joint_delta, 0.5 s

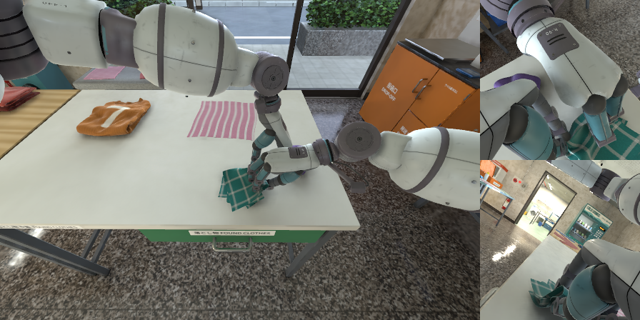R joints 97 64 -78 125 123 -35 -58, 535 -53 844, 1 47 -88, 0 88 47, 0, tips 21 47 154, 29 65 155, 5 66 155. L joints 136 21 -109 102 109 -66 -16, 613 -56 846, -12 47 -88, 7 88 46, 0, tips 19 -47 152, 31 -61 155, 6 -55 151. Torso joints 323. Base. Head 0 48. Camera 246 0 1271, 67 0 -74, 0 -100 0

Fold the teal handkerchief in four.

R608491469520407431664501t504536484i500477489m501487494 L496546547518524532480500t506471487i497522489m500505498 T501 B500500500
